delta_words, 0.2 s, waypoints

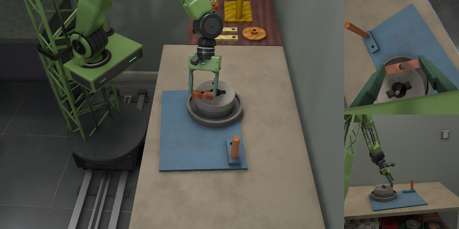R 70 840 928, -9 88 -47, -96 4 28, 78. Base. Camera 995, -4 71 70, 100 5 0

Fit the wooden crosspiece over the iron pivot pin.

R right 32 up 11 away 32 ccw 8 tipleft 1 close 14 B500500500
